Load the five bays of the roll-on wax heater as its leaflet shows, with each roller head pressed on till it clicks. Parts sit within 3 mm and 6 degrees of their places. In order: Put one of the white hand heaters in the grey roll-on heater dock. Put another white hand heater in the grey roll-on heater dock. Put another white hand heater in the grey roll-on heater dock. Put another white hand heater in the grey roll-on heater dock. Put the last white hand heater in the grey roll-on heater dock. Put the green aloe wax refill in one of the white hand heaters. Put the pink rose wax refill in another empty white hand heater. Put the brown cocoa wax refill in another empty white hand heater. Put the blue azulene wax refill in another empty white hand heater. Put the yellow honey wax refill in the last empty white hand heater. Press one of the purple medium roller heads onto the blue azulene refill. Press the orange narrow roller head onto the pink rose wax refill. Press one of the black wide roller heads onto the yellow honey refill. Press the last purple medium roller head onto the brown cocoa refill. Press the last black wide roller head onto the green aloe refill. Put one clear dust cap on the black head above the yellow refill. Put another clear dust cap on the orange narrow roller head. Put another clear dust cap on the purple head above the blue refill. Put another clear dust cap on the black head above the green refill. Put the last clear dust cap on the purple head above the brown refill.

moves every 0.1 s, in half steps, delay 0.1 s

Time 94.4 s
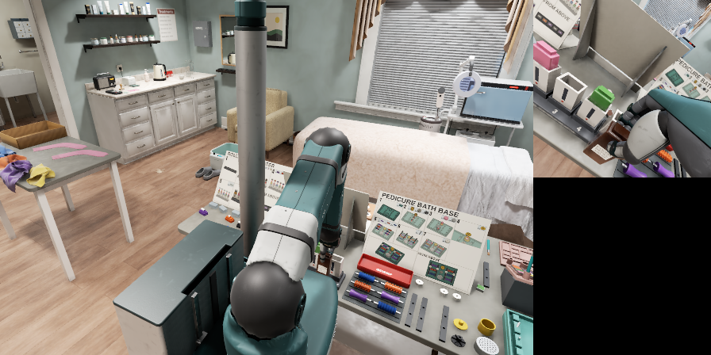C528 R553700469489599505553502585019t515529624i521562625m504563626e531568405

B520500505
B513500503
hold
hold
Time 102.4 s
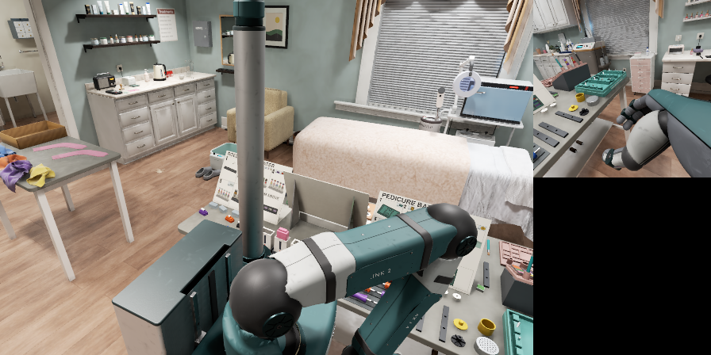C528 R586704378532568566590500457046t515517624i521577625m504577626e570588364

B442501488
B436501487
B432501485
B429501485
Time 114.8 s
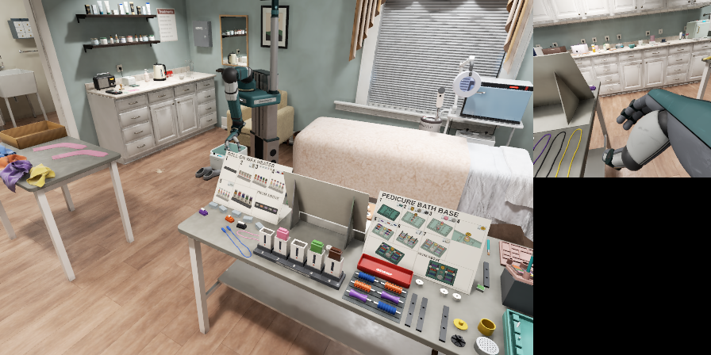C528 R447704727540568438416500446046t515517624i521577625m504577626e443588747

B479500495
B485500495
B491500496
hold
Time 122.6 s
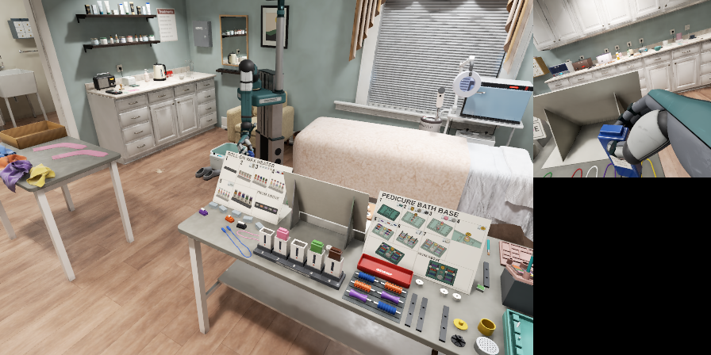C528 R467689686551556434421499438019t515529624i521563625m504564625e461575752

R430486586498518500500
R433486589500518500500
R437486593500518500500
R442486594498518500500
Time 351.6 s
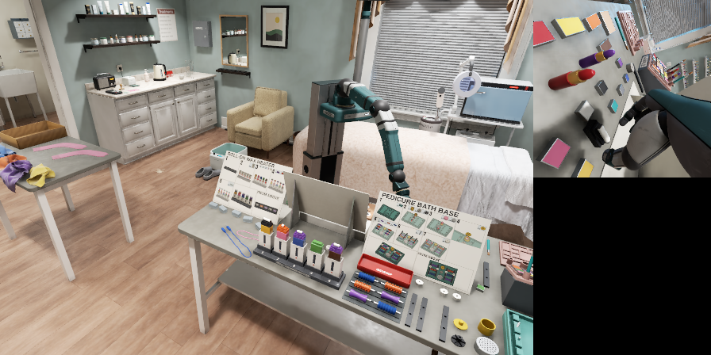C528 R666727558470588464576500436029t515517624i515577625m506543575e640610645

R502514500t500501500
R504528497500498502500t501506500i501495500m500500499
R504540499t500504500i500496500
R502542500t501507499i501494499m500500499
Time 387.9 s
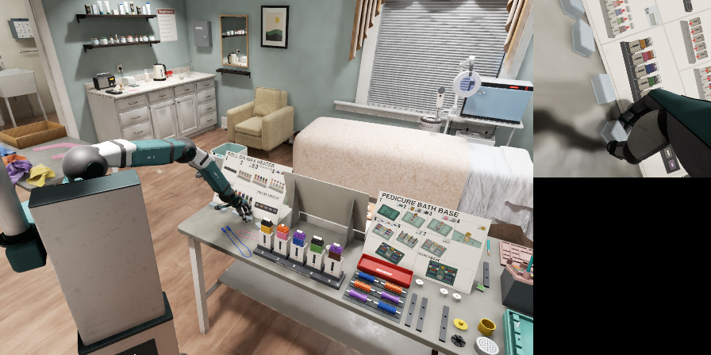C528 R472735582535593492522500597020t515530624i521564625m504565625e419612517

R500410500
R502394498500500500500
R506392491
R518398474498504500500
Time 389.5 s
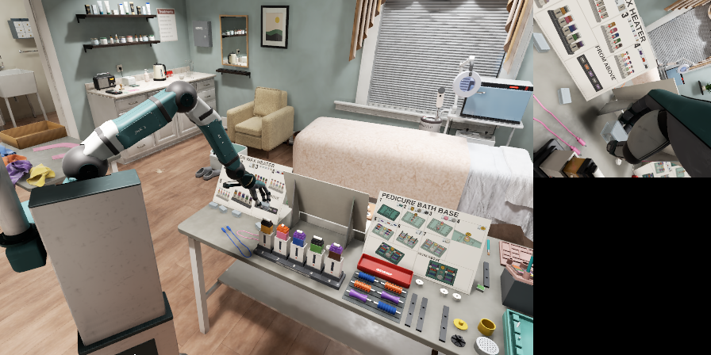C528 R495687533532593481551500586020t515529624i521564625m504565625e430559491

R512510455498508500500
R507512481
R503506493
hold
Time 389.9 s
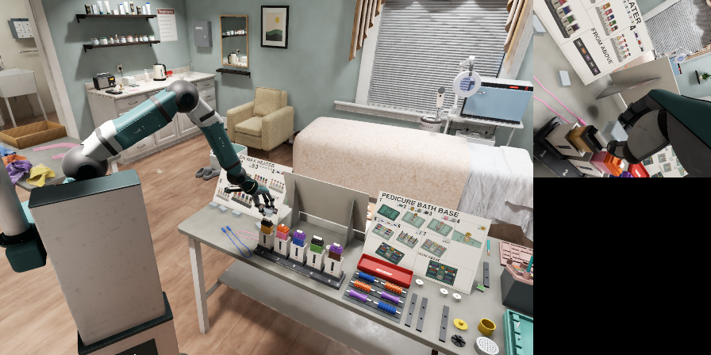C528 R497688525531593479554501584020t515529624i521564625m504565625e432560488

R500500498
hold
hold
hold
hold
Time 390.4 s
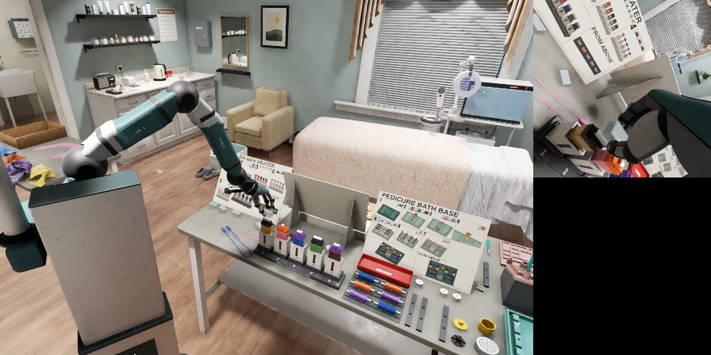C528 R497688525531593479554501584020t515529624i521564625m504565625e432560488

hold
R498510498500502500500
R498520498
R498528498500502502500
R500530500
R500530500500500500500
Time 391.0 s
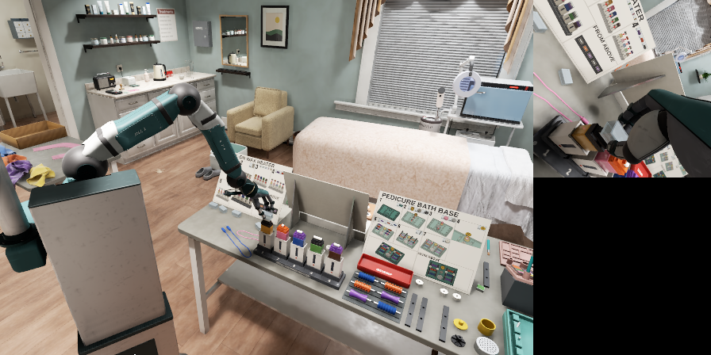C528 R496692524530593479555501583020t515529624i521564625m504565625e433564489

R498526500
R498516500
hold
hold
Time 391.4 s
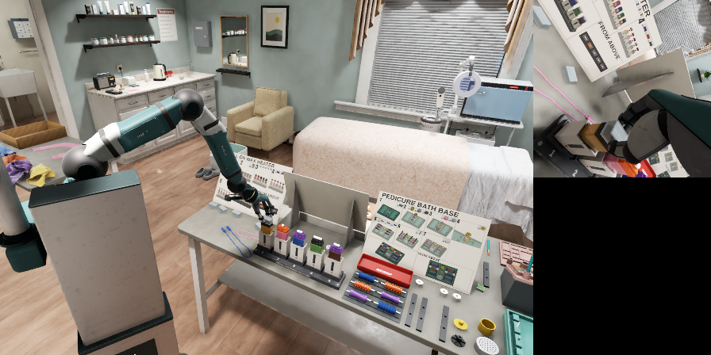C528 R496697524530593479555501583020t515529624i521564625m504565625e435567490

Rt502513496i499490497m500496498
Rt501504499i500497499m500499499
Rt500499500i500501500m500501500
Rt500497500i500503500m500503500
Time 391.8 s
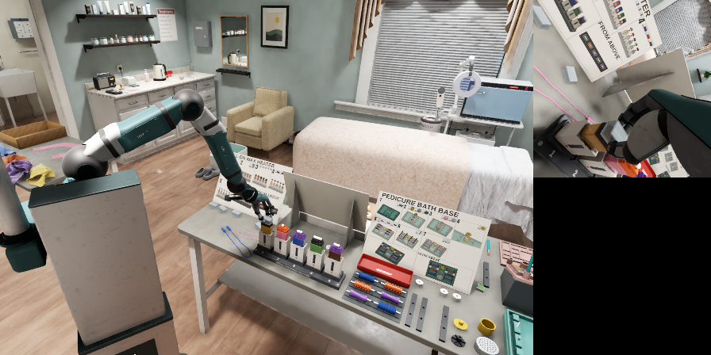C528 R496697524530593479555501583022t515528624i521565625m504566624e435567490

Rt500495500i500505500m500505500
Rt500492500i500509500m500508501
Rt500494500i500507500m500505501
Ri500503500
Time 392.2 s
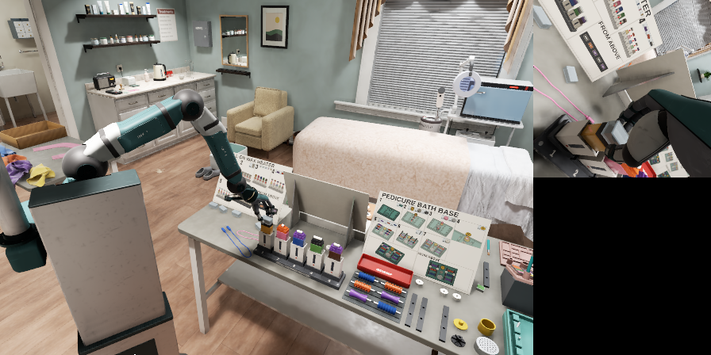C528 R496697524530593479555501583037t515521624i521573626m504573625e435567490

R500496500
R500488500
R502476502502502500500t500495500i500504500m500505500
R508464509505506503500
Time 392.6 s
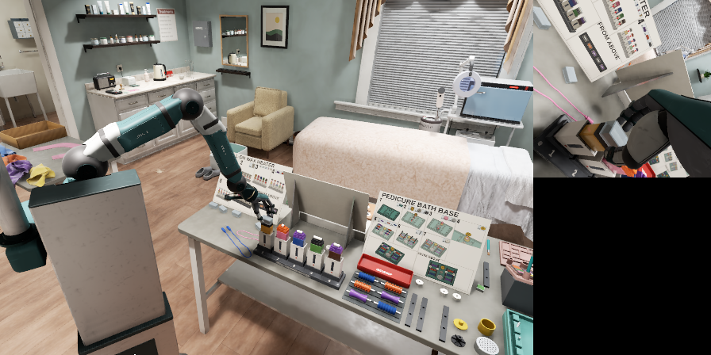C528 R496695524530593479555501583040t515519624i521574625m504574625e434565489

R514458520507510507500i500504500
R520466533510516512500
R526476542513520516500
R529488546515522516500
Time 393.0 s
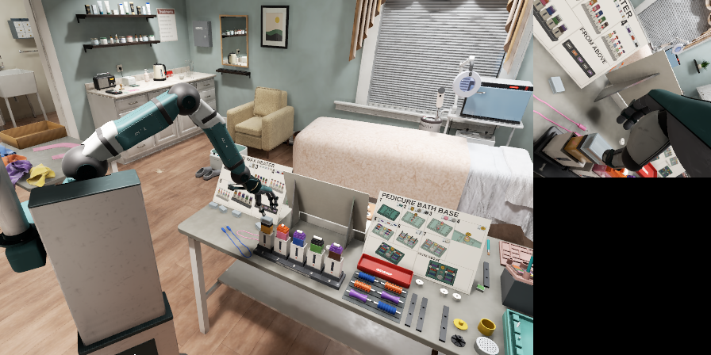C528 R500688531520597483564500577047t515516624i521578625m504578625e432562490

R526494542513520514500
R517504529510514510500
R509510517505508505500
R503508508502504502500
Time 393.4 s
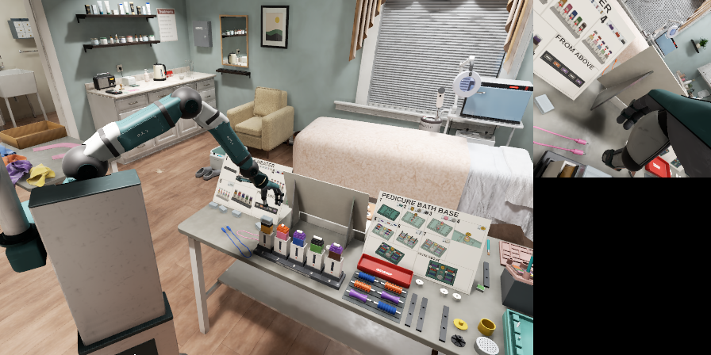C528 R503688537511599488572500570047t515516624i521578625m504578625e433566492

hold
hold
hold
B504500502
B515500511
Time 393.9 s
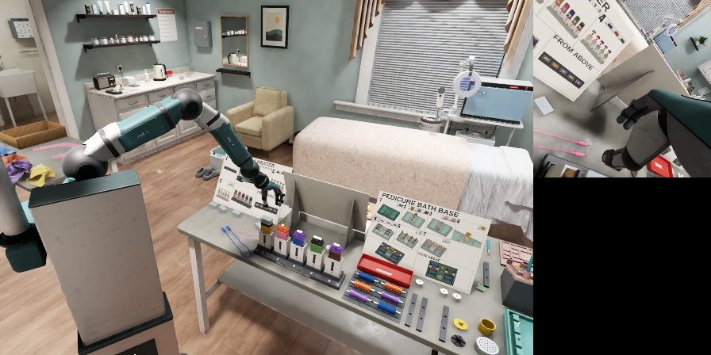C528 R503689538511599489572500569047t515516624i521578625m504578625e433567493

B530500521
R496500509 B544501526
R495500507 B553501531
R496500503500500500500 B558501536
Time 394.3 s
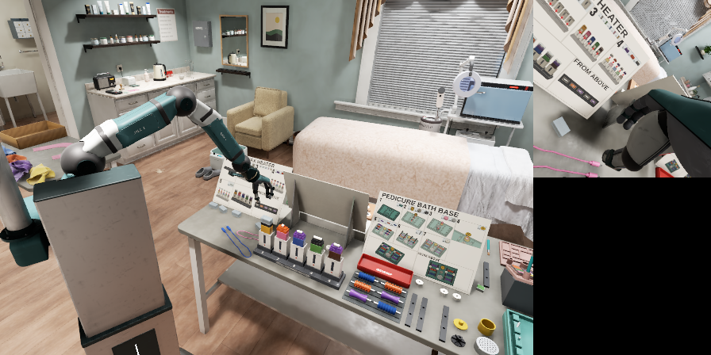C528 R487689561512599490566500575047t515516624i521578625m504578625e418567512

B557500536
B550500533
B540500527
R503500495 B525499517
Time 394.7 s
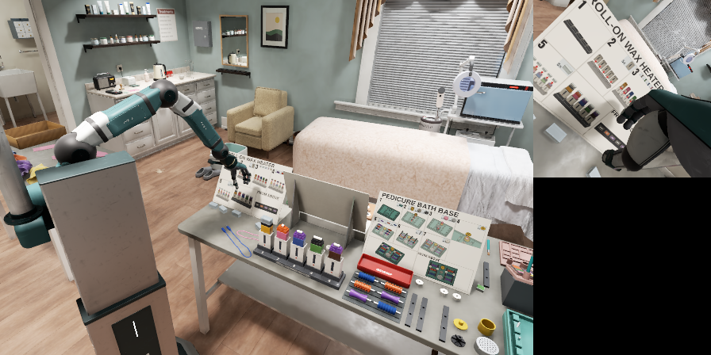C528 R459689591513599491557500582047t515516624i521578625m504578625e399567534

hold
hold
hold
hold
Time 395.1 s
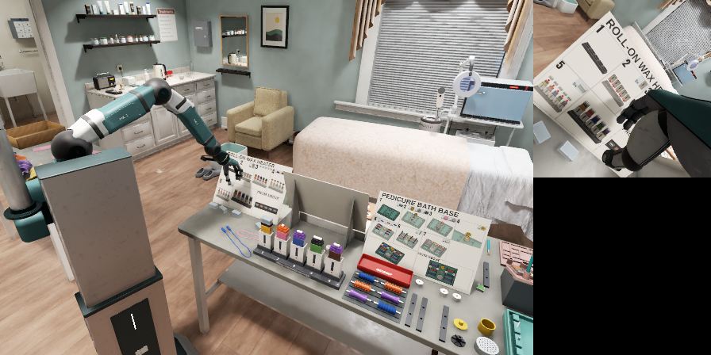C528 R456689595513599491556500583047t515516624i521578625m504578625e397567536

hold
R500500500
hold
hold
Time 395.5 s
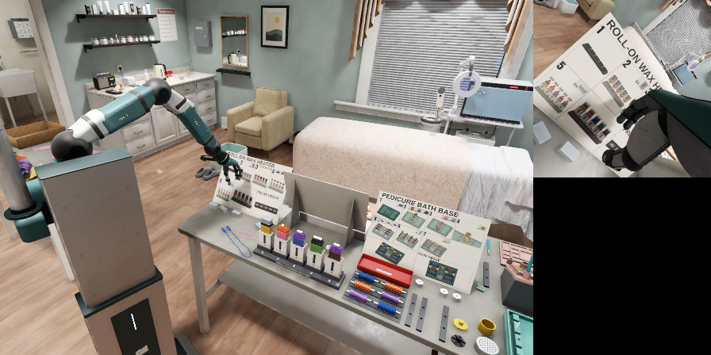C528 R455689596513599491556500583047t515516624i521578625m504578625e397567536

hold
hold
R502516498 B500500500
R504536497500502500500
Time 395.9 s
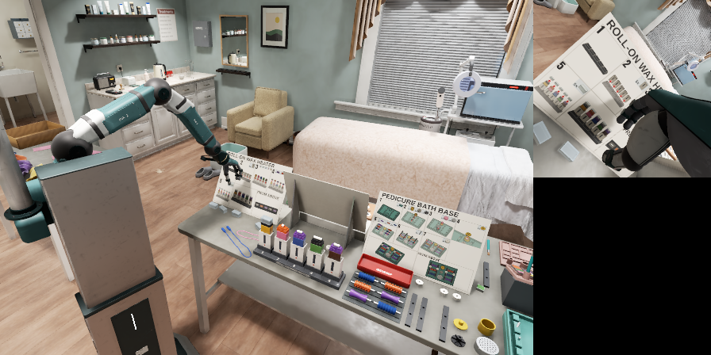C528 R455689596513599491556500583047t515516624i521578625m504578625e397568536

R508566497
R509590494500504500500
R511604492
R511608492502504500500
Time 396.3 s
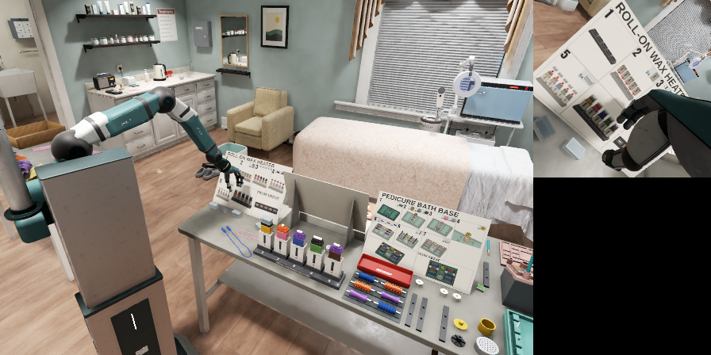C528 R457704595512599491557501582047t515516624i521578625m504578625e401582538

R509606492502504500500
R509602492502504500500
R507578495
R504550497502502500500
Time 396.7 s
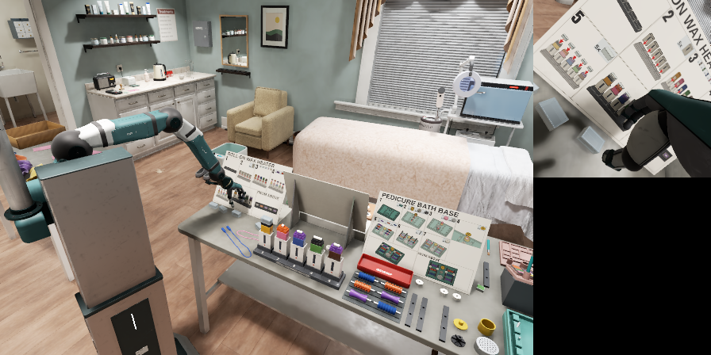C528 R459725593511599491559500580047t515516624i521578625m504578625e403601539

R502522500
hold
R500500500500500500500
R500500500
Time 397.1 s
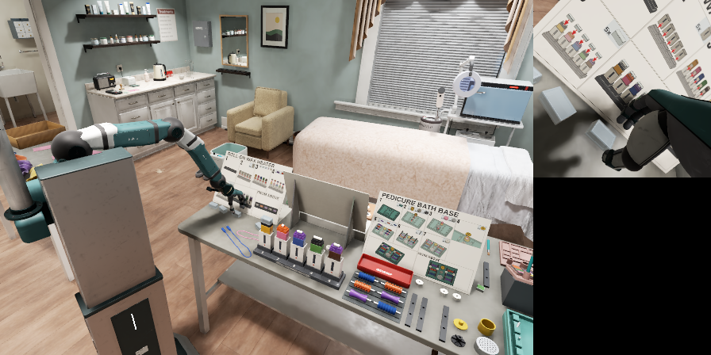C528 R459730593511599492560500580047t515516624i521578625m504578625e403604539

hold
Rt500504501i500496500m500496500
R498506502t501505500i500497500m500498500
R495516505500498500500t500504500i500497500m500497500
R491526508t500506499i500496499m500497499
R489530508500498500500t500503500i500495500m500495500
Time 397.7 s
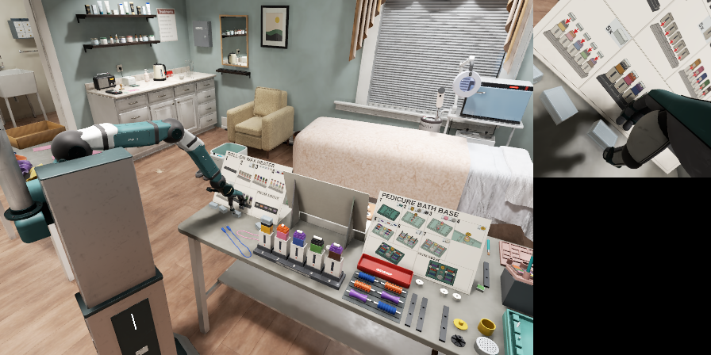C528 R459732594511599492559500580040t515520624i521574625m504575625e403607539

R489528506500498500500t500510500i500488500m500488500
R491522504t500510500i500489500m500489500
R496512503t500501500i500499500m500499500
Rt501507498i500497498m500499499
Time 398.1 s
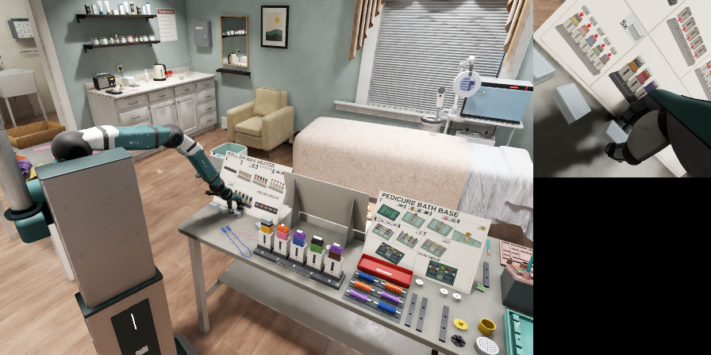C528 R457737595511599492558500581022t515527624i521564626m504564625e402612540

Rt502514496i499492497m500497498
Rt502517495i499489497m500495498
Rm500495498
Ri500489497m500494498
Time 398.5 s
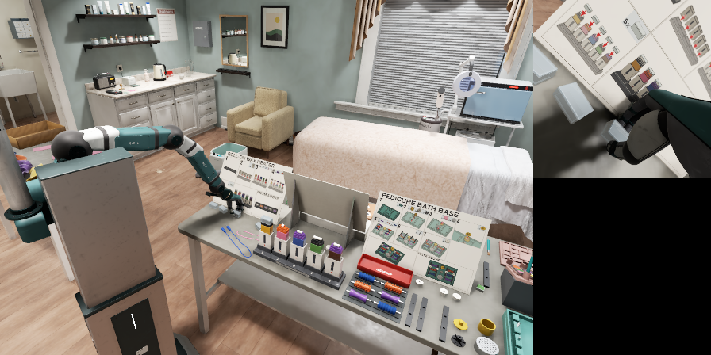C528 R457738595511599492558500581020t515530624i521564625m504565625e402612540

R498496500
R496482501
R492464501500498500500
R484436499
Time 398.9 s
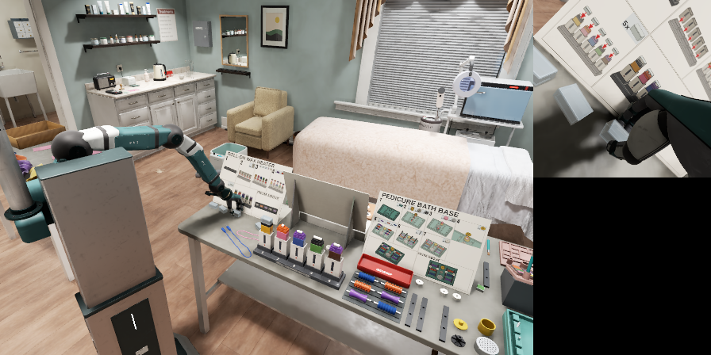C528 R456735595511599492558500581020t515529624i521564625m504565625e402608540

R475410498500496500500
R469394499
R467392500498496502500
R467392498
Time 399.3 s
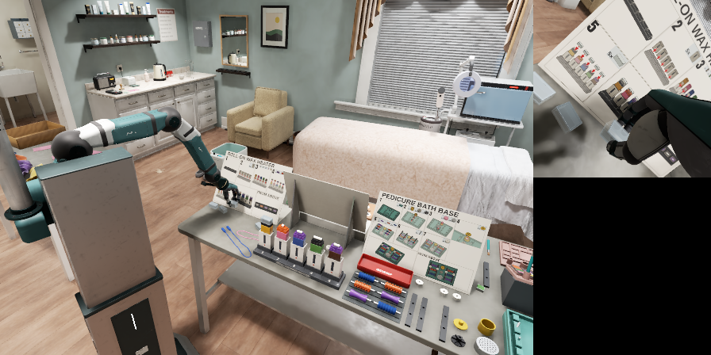C528 R451717595512599493556499583020t515529624i521564625m504565625e400586541

R467392498498496502500
R467392498
R469398497498496502500
R477420498
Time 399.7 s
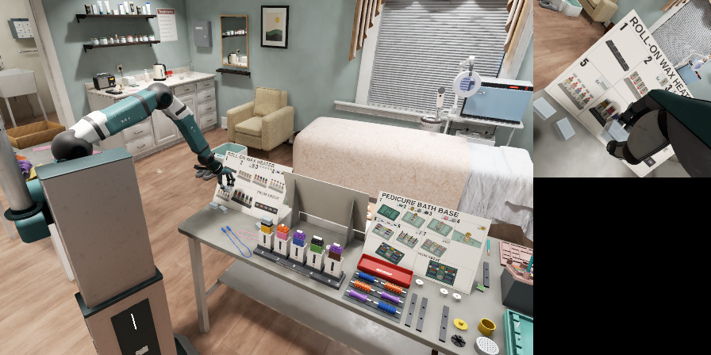C528 R445694594511599493555500584020t515529624i521564625m504565625e394565538

R486448501
R492476501
hold
hold
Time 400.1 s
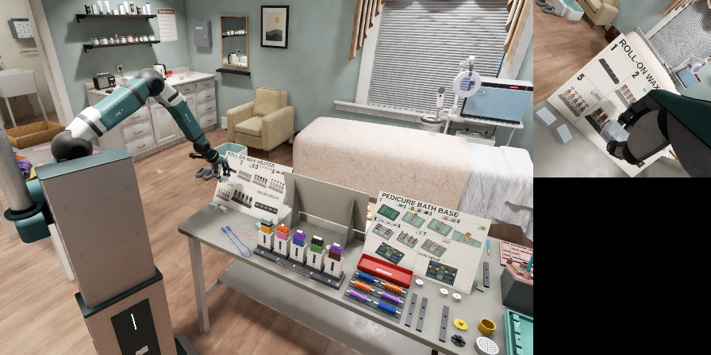C528 R442685594511599492554501584020t515529624i521564625m504565625e391559536

R500498500
hold
B495500500
B487500500
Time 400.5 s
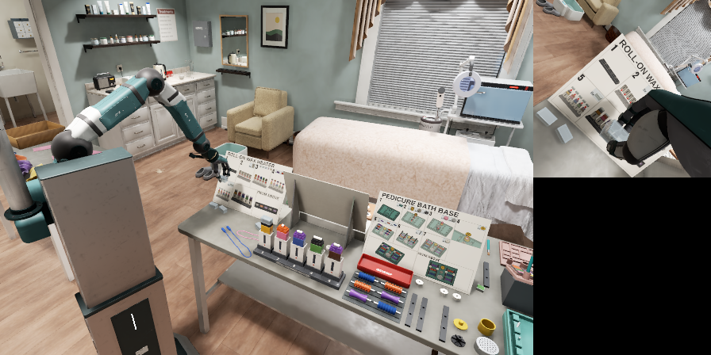C528 R442685594511599492554501584020t515529624i521564625m504565625e391559535

B477500500
B468500500
R502500498 B459500500
B452500500
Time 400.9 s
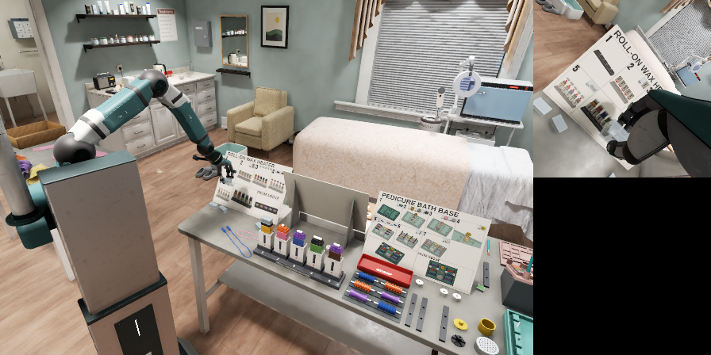C528 R450685585511599492553501585020t515529624i521564625m504565625e399559526

B445500500
B439500500
B434500500
Rt500516496 B431500500
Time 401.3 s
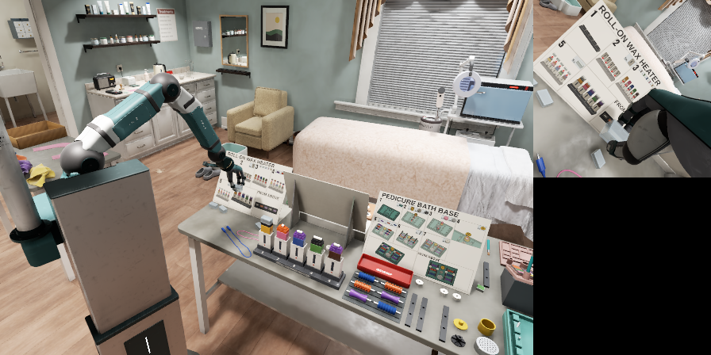C528 R466685566511599492553501585020t515529624i521564625m504565625e416559508

B428500500
B427500501
B427500501
B429500501
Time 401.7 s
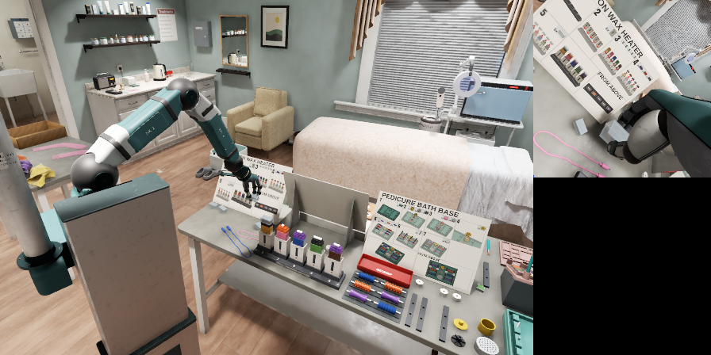C528 R486685544511599492553501585020t514529624i521564625m504565625e436559486

B432500501
B437500501
B442500500
B449500500
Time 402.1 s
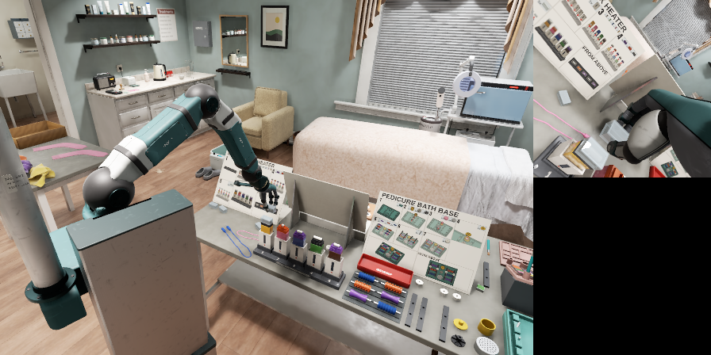C528 R504685524510599492553501585020t514529624i521564625m504565625e453559466

B456500500
B464500501
B473500500
Rt502516495 B483500500
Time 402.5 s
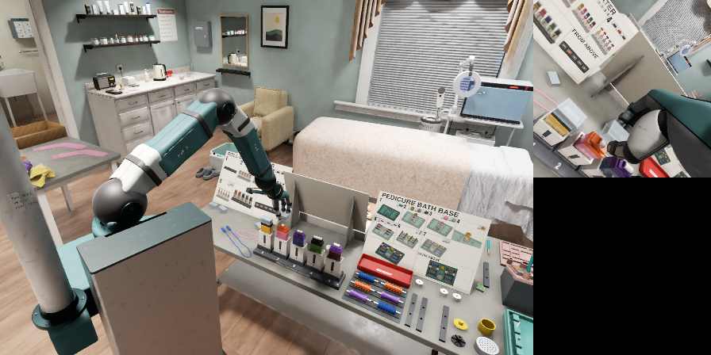C528 R515685513510599492553501585020t514529624i521564625m504565625e464559454

hold
hold
hold
hold
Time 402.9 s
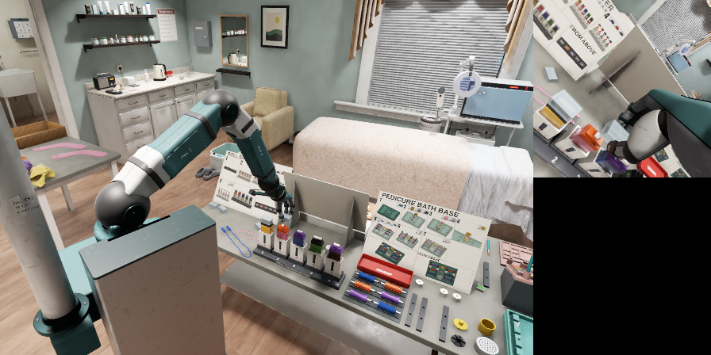C528 R515685512511599492553501585020t515529624i521564625m504565625e465559453

hold
hold
hold
R495508507502502502500
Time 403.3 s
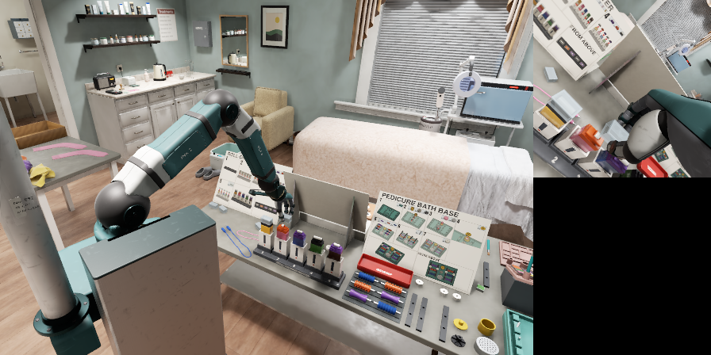C528 R515685512511599492553501585020t515529624i521564625m504565625e465559453

R492518512
R490530512502502502500
R492536510502502502500
R495536507
